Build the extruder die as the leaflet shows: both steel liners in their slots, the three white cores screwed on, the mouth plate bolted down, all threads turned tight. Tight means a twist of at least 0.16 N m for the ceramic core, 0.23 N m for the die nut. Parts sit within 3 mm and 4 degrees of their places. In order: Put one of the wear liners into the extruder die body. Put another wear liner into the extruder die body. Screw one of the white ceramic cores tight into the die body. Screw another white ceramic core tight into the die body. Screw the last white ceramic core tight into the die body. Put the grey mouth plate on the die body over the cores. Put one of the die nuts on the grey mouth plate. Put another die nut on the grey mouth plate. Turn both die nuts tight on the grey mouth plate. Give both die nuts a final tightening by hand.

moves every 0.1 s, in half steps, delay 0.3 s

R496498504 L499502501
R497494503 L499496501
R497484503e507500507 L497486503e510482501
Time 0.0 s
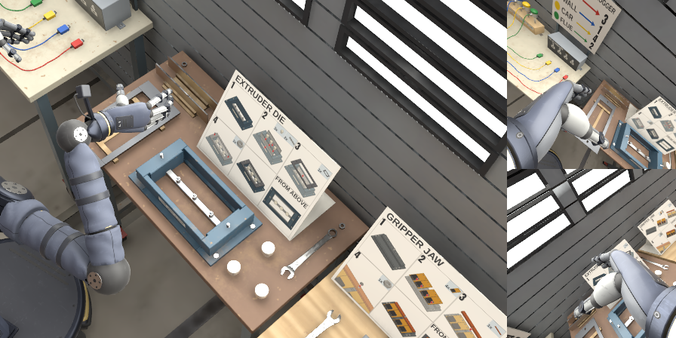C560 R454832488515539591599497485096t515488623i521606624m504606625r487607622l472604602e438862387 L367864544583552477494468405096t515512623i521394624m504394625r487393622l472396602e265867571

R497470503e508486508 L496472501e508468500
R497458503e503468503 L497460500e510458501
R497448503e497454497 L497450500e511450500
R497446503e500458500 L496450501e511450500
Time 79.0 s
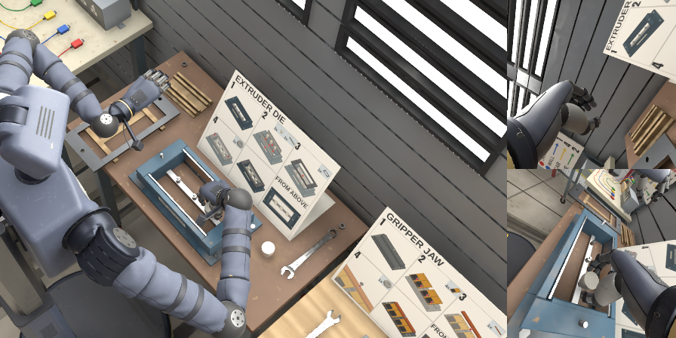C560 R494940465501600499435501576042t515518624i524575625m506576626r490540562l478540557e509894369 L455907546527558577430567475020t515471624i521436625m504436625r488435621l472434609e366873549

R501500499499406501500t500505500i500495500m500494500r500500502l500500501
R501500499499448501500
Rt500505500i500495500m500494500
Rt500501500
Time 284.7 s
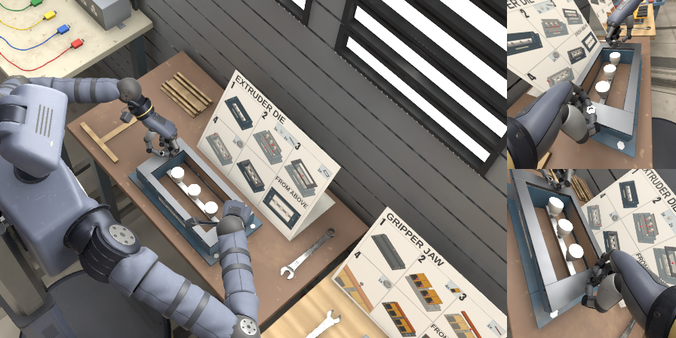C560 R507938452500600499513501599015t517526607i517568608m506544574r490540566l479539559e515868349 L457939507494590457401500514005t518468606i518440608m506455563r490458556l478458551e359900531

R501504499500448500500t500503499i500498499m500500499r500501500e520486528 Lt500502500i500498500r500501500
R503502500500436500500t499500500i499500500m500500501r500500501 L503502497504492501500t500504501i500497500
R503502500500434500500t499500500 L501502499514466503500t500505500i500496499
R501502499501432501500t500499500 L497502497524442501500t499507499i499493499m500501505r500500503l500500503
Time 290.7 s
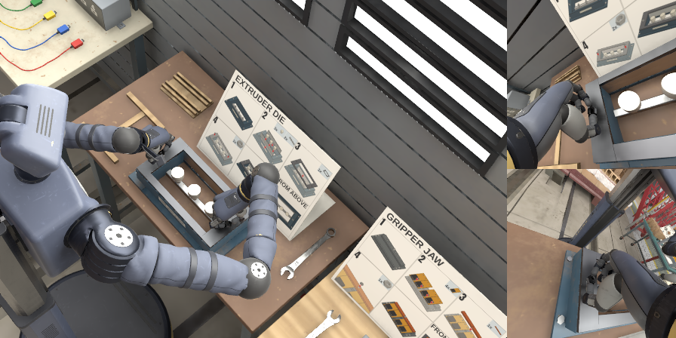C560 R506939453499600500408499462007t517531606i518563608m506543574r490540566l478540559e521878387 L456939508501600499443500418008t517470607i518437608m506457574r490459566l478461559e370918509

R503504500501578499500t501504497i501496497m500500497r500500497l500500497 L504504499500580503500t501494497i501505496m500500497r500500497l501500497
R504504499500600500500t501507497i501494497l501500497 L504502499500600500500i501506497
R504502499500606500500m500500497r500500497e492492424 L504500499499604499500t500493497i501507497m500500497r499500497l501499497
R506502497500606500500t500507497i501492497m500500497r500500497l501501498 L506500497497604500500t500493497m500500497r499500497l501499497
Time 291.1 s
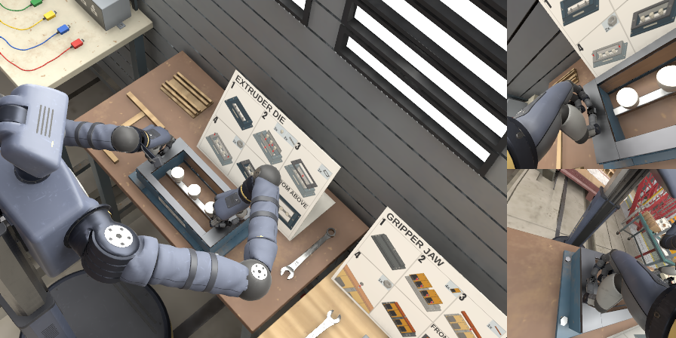C560 R506939453500600500402500479007t517531606i518561607m506543574r490540565l478540559e522877386 L456939508499600500428500430006t518470606i518440607m506457573r490459565l478461559e370917511

R506504497503606500500m500500497l500500498 L504502496497604500500m500500497
R504502496503598500500m500500497r500500497l500500498 L504502496499598499500m500500497r500500497l500500498
R504502496501590501500m500500497r500500497l500500498 L506502497499590499500m500500497l500500498
R506504494500586500500 L506502497497584500500
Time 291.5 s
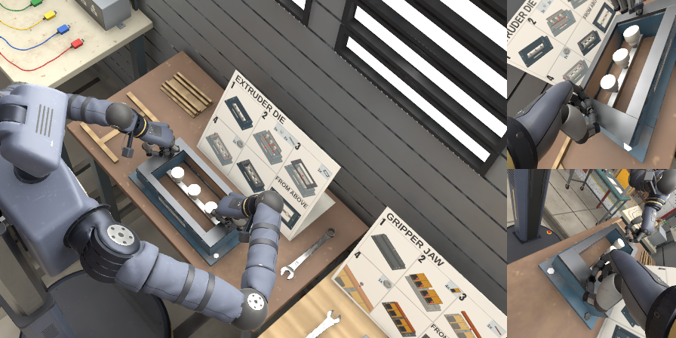C560 R507939453500600499416501554005t518532606i518561607m507543570r490540562l479540555e519876367 L457939508499600501400499500005t518468606i518440607m507457569r490459561l479460555e360904528

R503504494501582499500m500500497r500501497l500501498e484502470 L504502496497582500500m500500497r500499497l500499498
R503504494503580500500e475530475 L504502496499582499500
R501504496501582501500e460564483 L504502496500584500500
R501504496500588500500m500501498r499501499l500501499e448594496 L504502496499588501500m500499498r500499499l500499499
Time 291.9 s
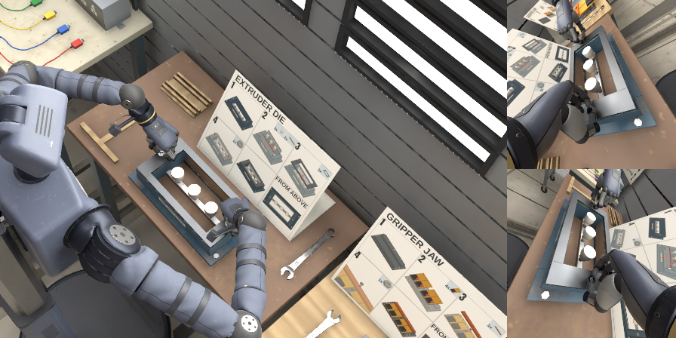C560 R507939453500600499468501595005t518532606i518561608m507543567r490540559l479540553e516872353 L457939508500600500421500562004t518468606i518440607m507456566r490460559l479460553e364893538

R501504496501596499500e443606514 L503502494499594501500
R503504494501602499500 L503502494500600500500
R503504494500604500500m500501499r500502499 L503502494500604500500
R503504494500606500500 L501502493500606503500
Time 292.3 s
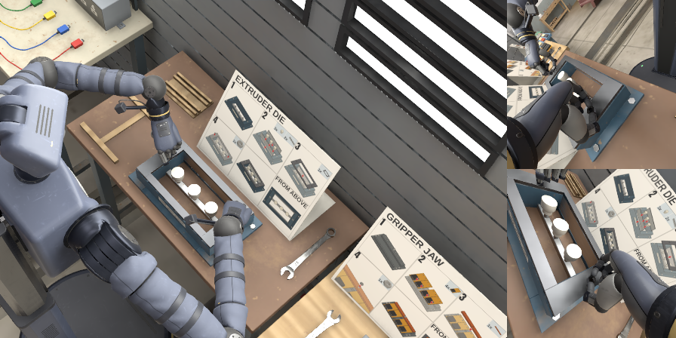C560 R507939452500600500539500592005t517532606i518561608m507544564r490542557l478542551e505885347 L457939507500600500483500599005t518467606i518440607m507456563r490458556l478459551e381889539

R500504494500588500500 L501500496500586503500
R501502496499546499500 L501500496500544503500
R501502496499514499500 L501500496500514500500
Rt500505498
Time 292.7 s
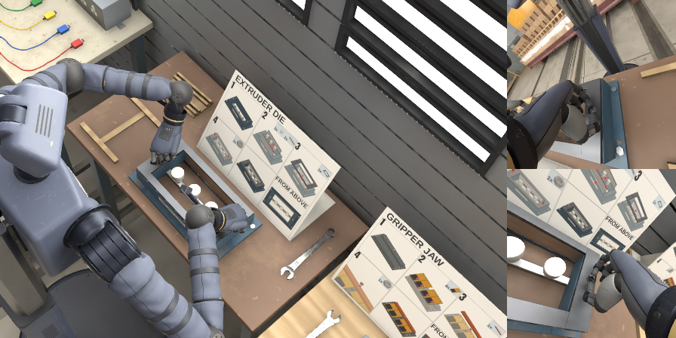C560 R507939452500600501587500549006t518532606i518561608m507545563r490543556l478542551e496901354 L457939507500600500547500588005t518467606i518440607m507455562r490458556l478458551e396887537

Rt499502499i501495497
Rt499501499m500500501r500499501 L503500497501500501500
Ri501496498l501500501
R501504496m500499502
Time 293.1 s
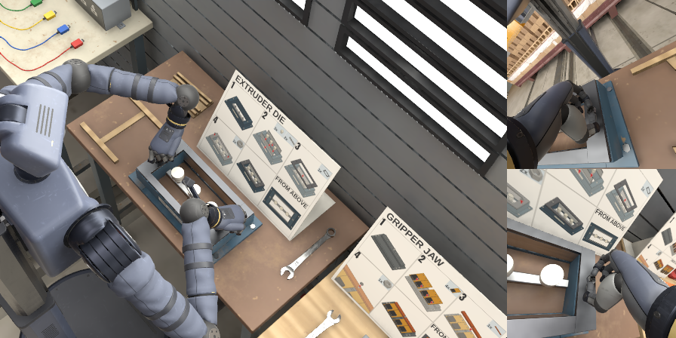C560 R507939452500600500593500538006t518532606i518561608m507545563r490543556l478542551e493906359 L457939507500600499557500582005t518467606i518440607m507455562r490458556l478458551e401886535

Rr500500501l500499501
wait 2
R503504494500502500500i500497499 L503502497500502500500t500496498i501504498
R503504494500496500500t500501500i500499500l500501500 L503502497500496500500t500499500i500501500
R503504497500460500500t500498500i500501500 L503502497500460500500t500502500i500499500
R503504497500418500500t500497500i500503500 L503502497500418500500t500503500i500497500
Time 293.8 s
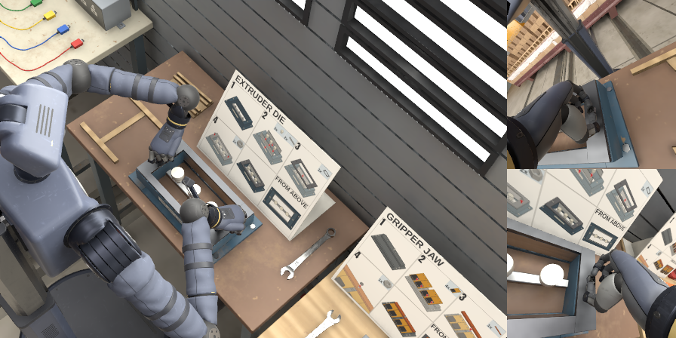C560 R507939451500600500593500538006t518532606i518561608m507544565r490542557l478541552e493906359 L457939507500600500557500582005t518467606i518440607m507455562r490458556l478458551e401886535

R503504497501398501500t500495501i500504500 L501502499501400501500t500505501i500496499
R501502499500394503500t500497500l501500500 L501502501501396501500t500503500
R501502501501398501500i500502500 L500502503501398499500t500502500i499498500e387506517
R501502501503402503500e557426514 L500504503501402499500t500501499
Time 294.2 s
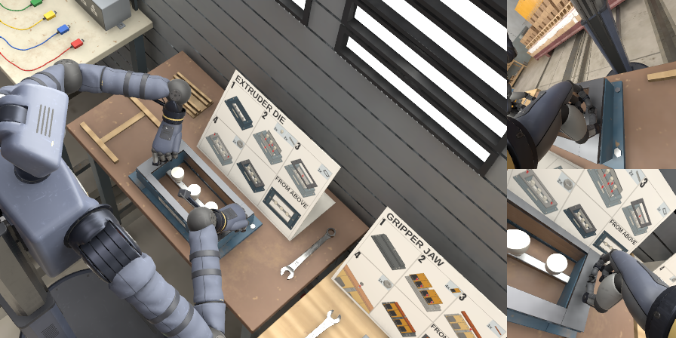C560 R507939451501600499563500577010t518529607i518564608m507544565r490543557l478542552e500894349 L458939507500600500511500599010t518471607i518437607m507455562r490458556l478458551e390889537

R503502500503410503500m500500501r500499501l500499501e558430530 L499502501499410499500m500500501
R507500499501418501500m500499505r500500503l500500502e545456540 L500502500499418499500t500499500i500499501m500501505r500501502l500501501
R506500500501420501500m500500506r500498506l500498504 L500502500501420499500i500499500m500501506r500501506l501502505
R501502501501416501500m500500506l500499503 L500504497500418500500i500499500m500500506r500501505l500502504e431524476
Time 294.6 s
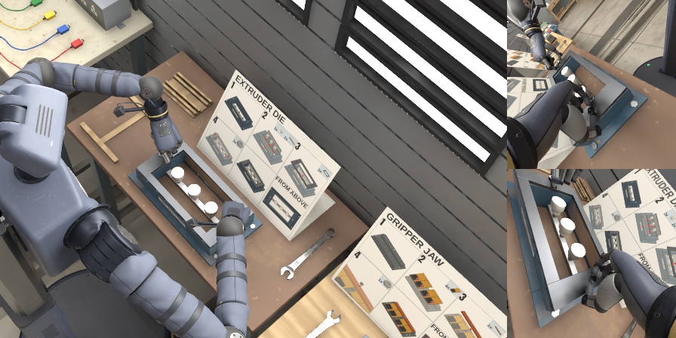C560 R507939452500600499504501600013t518527606i518565608m507544565r490543558l478542552e508880347 L457939507499600500449499586013t518473606i518435607m507455562r490458556l478458551e375891539

R499502501500410503500m500500505r500500503l500500503 L499502499500412500500m500500506e436540462
R499502501500402503500i499500500r500500502l500500502 L499504499500404500500m500500505r500500502l501501503
R500502500501398501500r500500502 L499504499500398500500m500500504r500500502l501501503
R501502499500396500500 L500504497501396501500
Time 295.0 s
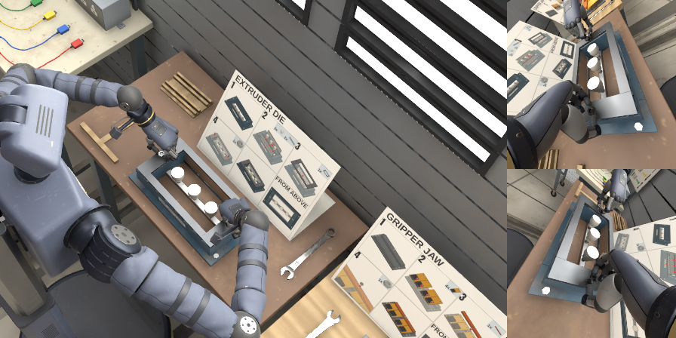C560 R507939452501600500445501584012t518527606i518566608m507544571r490540563l478540556e515874353 L457939508500600500408500540012t518472607i518434608m507456569r490459561l478460555e363894537

R501502499499394499500r500500502l501500501 L500502497501396501500r500500502l500500502
R501502499499394499500e514504610 L500502497501394501500r500500502
R500504497499398499500t499503500i500497500l501499502 L499504496501396501500t500498500i500502500r500500502l500499502
R501504499499428499500t500505500i501495500 L500504494503428503500t500495500i501505500
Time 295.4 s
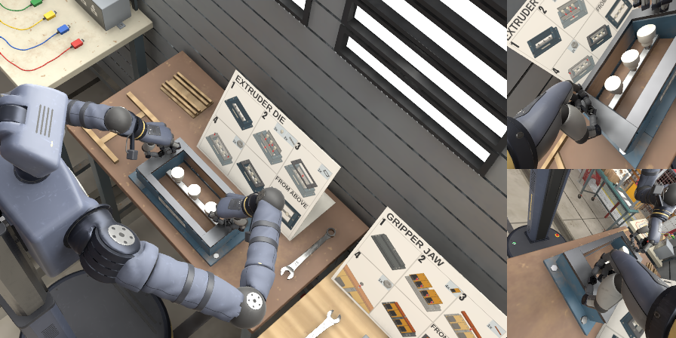C560 R506939452500600501403499522012t518527606i517566608m507543574r490541565l478540558e519879370 L457939508500600499406500466012t518472607i517434608m507456574r490459563l479462558e360907524

R503504497499468499500t500504500i501495500 L500504494503468503500
R503502497t500499500i501495500 Lt500499500i501505500
R501502499499504499500t500500499i500499499r500500499 L501504499500506503500t500502499i500502500
R501504499499538499500t500503498i500497498m500500498r500500497l500500498 L504504499500540503500t500499499i500502499l500500499
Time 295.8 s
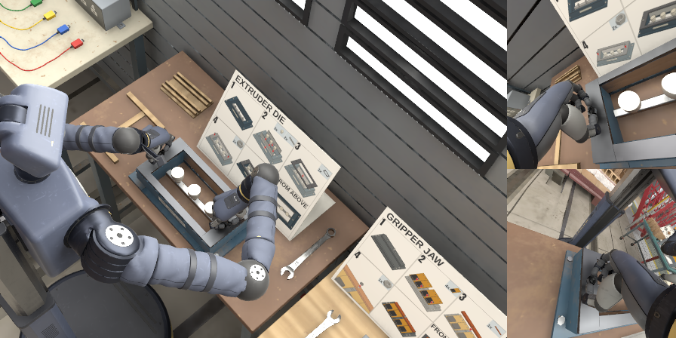C560 R506939452499600500408500462008t517530607i518562608m507543574r490541566l479539560e521879386 L456939508501600500443500418008t518470607i518437608m507456574r490459566l479461560e370919508

R503504500500578500500t501507497i501496496m500500497e497502455 L504504499501578501500t500495498i500504498m500500497r500500497l500500497
R504504499500600500500i501495497m500500497r500500497l501500497 L503502497500600500500t500492497i501506497l501500497
R504502499500606500500i501494497m500500497r500500497l501501497 L504502499499606499500m500500497
R504502499501606501500t500506498i501492497m500500497 L506502497497606500500t500492497i501507497m500500497r500500497l501499498
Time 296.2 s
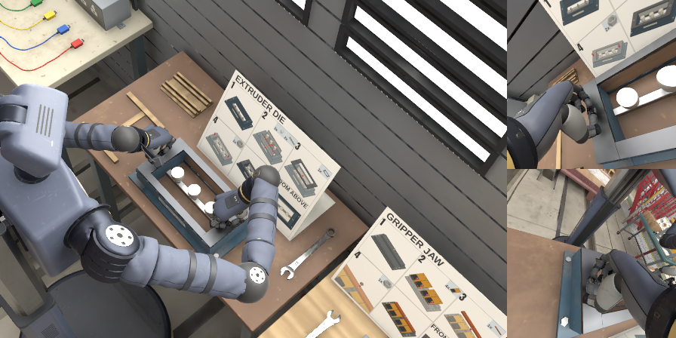C560 R506939452500600499402500479006t517530606i518560607m507543573r490541565l479539559e520880385 L456939508500600500429500430007t518470606i518439607m507456574r490459566l479461559e369918509

R506502497503604500500t500507498m500500497r500500497l500500498e486480421 L506500497497604500500i501507497m500500497l500500498
R507502496503600500500t500507497m500500497r500500497l500500498 L506500497499600499500m500500497r500500497l500500498
R506504494503596500500 L506502497499594499500m500500497r500500497l500500498
R506504494500590500500i502491496m500500497r500501497l500501498 L506502497497588500500
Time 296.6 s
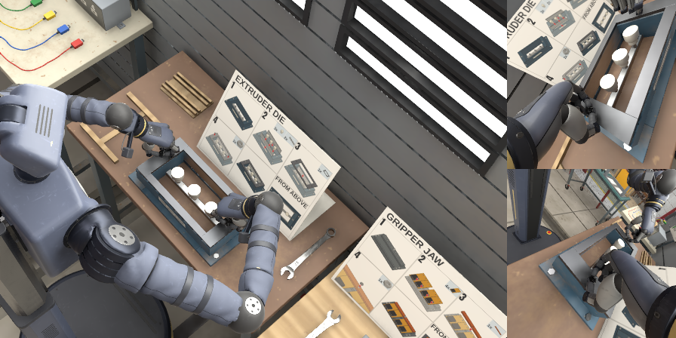C560 R506939453500600499416500554005t518532606i518560608m507543569r490541562l479540555e518879367 L457939508499600501400499501005t518468606i518440607m507456570r490459562l479460556e360905527

R506504494500584500500e480510469 L506502497497584500500m500500497r500499497l500499498
R503504494500582500500e467542476 L504502496497584500500
R503504494501586499500m500501498r499501498l500501498e452574483 L504502496500588500500
R504506493501592499500e448590499 L504502496500592500500m500499498r499499499l500499498
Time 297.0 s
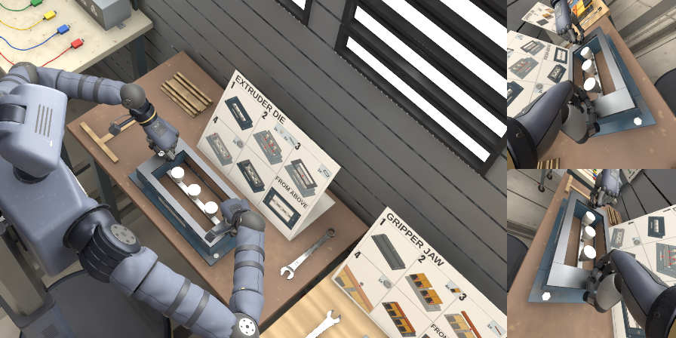C560 R507939452500600499470501595005t518532606i518561608m507543565r491541558l479540553e514873352 L457939508500600501423499564005t518468606i518440607m507456566r490459559l479460554e364893537

R504504493501600499500e448596521 L503500494499598501500
R504504493500604500500e446606545 L503500494499602501500
R503504492500606500500e443614571 L503502494499606501500r500499499
R503504492499606499500e441612593 L501502493499604501500
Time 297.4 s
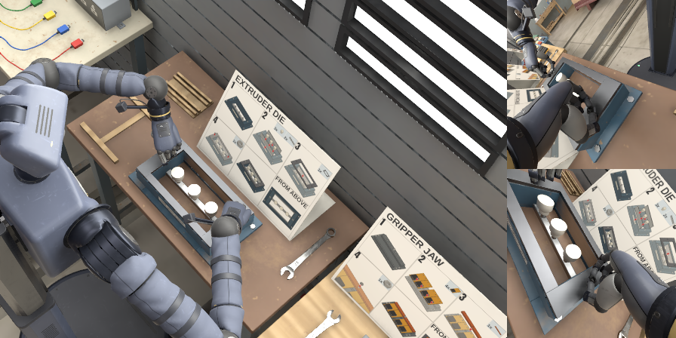C560 R507939452500600500534500594005t518533606i519561608m507544563r490542556l478541551e505884346 L457939507501600501479499598005t518467606i518440607m507456564r490458557l478459552e378891539

R503504492499576499500e455582585 L503500494499574501500
R501504493499534499500 L503500494501534501500
hold
R503504494500500500500
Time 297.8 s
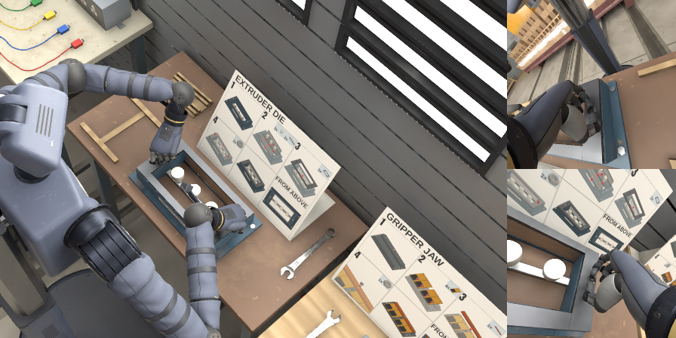C560 R507939452500600501590500545005t518533606i519560608m507544563r490542556l478541551e494904355 L457939507500600499551500586005t518467606i518440608m507455563r490457556l478458551e397887536

hold
Rt499505498r500501500 Lt500494497
R503504494500500500500t499502499i500496498 L503500497500502500500t500497499i501503499
R503504494500502500500t500499500i500501500r500499500 Lt500501500i500499500
R503504494500472500500t500498500i500502500r500499500 L504502496500472500500t500502500i500498500e463490523
R504504496500428500500t500497500i500503500 L504502496500428500500t500503500i499497500
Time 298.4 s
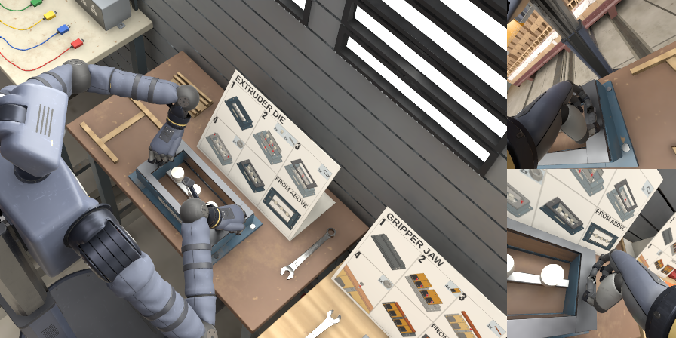C560 R507939452500600500593500538005t519533606i519560608m507544563r490542556l478541551e492908359 L457939507500600500557500582005t518467606i518440608m507455563r490457556l478458551e401886535

R504504499500400500500t500496500i500504500 L501502499500402500500t499504500i499496500
R503502500501394501500t500496500 L500502503500396500500
R500502500501396501500t500499500 L499502504500398500500t500502500
R500502500501400501500t499500500i499502500m500499505r500500503l500500503e557422506 L500504503500402500500
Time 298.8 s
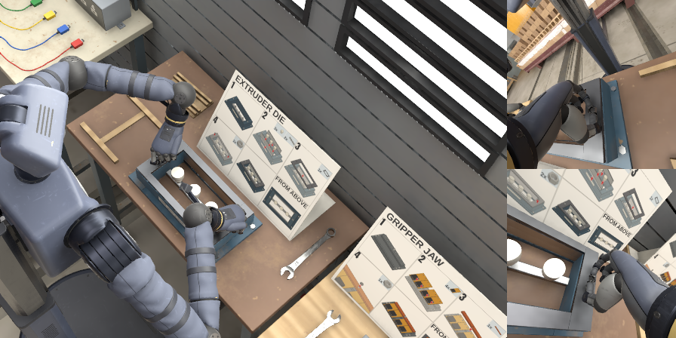C560 R507939451500600500581500558008t519531606i519562609m507544563r490542556l478541551e495902353 L458939506500600500536500593008t518470606i518438608m507455563r490457556l478458551e396886538

R503502500503406503500i499501499m500500506r500499503l500499503e561424527 L501504501500408500500m500501504r500502502l500501501
R507502499503414503500m500500506r500499507l501498506e551444537 L501502501501414499500t500499500i500499500m500501506r500502506l501502505
R506502500501420501500m500500506l500499503 L500502500501420499500m500500506r500500505l500501504e419508493
R503500500501418501500m500499505l500500503 L499502499499418499500m500500506r500501503l500501503e424534472
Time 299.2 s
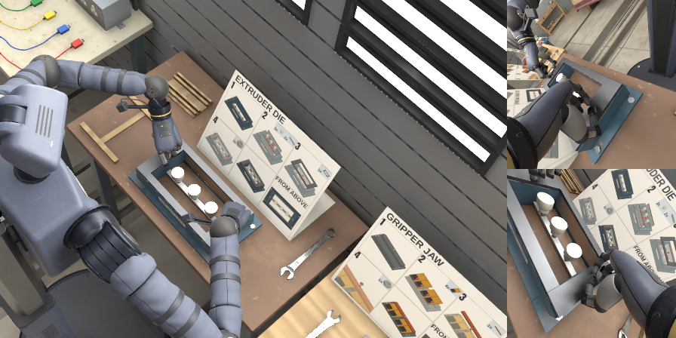C560 R507940452501600499518501598012t519528606i518566609m507544564r490541557l478541551e507882346 L457939507499600500462500592013t518473607i517435608m507455563r490457556l478458551e377889540

R500500500501412501500r500500502l500500502 L499502499500412500500m500500505r500500502l500500502e432548458
R500502500501404501500r500500502 L499504499501408501500m499501504r500500502
R500504500500398503500r500500502 L500504497501402501500r500500502
R500504500499396501500r500500502l500500501 L500504497503396500500m500500501r500500502l500500502
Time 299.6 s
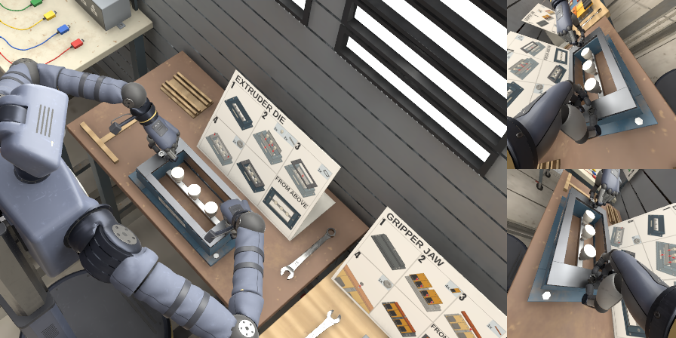C560 R507939452501600500450501586012t518528606i518566608m507543573r490540563l478540557e515875356 L457939508500600499410500544012t518472607i517434608m507456571r490459561l478460555e361896535

R500502500500396500500m499501501 L499502499503394500500r500500502
R500502500500396500500e515506609 L499502499501394501500r500500502
R500502497499394499500 L499504496501394501500l501500501
R503502497499416499500i500495500l501499501 L499504496501416501500t500495500i501505500r500501501l501501502
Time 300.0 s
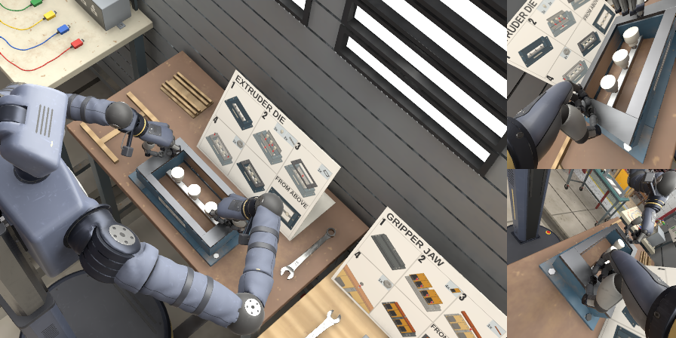C560 R506939452500600500407500537012t518528606i518566608m507543574r490540565l478540558e518879369 L457939508500600500402500481012t518472607i517434608m506457574r490459563l478460557e360906526

R503502497499458499500 L501504496503456503500
R501502499499488499500i500495500 Li500505500
R500504500499500499500i501495500 L500502497501502501500t500502500i500505500
R503504500500526500500t500501500i500499500 L501504499500528500500t500500499i500502499l500500499
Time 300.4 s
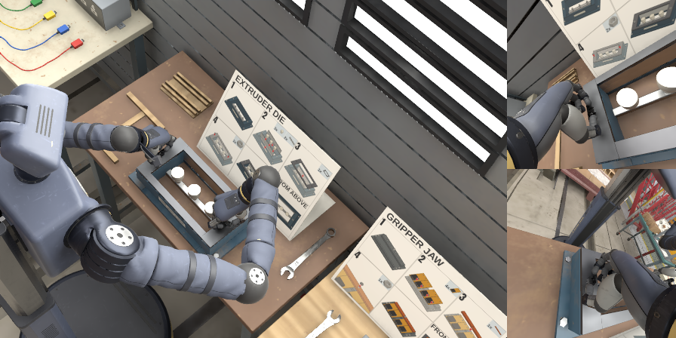C560 R506939452499600500406499466012t518528606i518566608m506544574r490540566l478539559e520880386 L456939508501600499439500420011t518471607i518434608m507456574r490459565l479461559e370918508

R503504500500568500500t500505499i501497498m500500499r500500498l500500499 L504504499500568503500t501497497i501503497m500500498r500499498l500500498
R504504499500596500500t500505500i500497500m501500500r500500499l500501500e496500436 L504504499500594503500t500494497i501505497m500500497r500500497l501500497
R506502497500604500500i500499500 L504502499500604500500t500493497i501505497m500500497r500500497
R506502497500604500500t500502499i500497499 L506500497499606499500t500495498m500500497r500500497l501499497
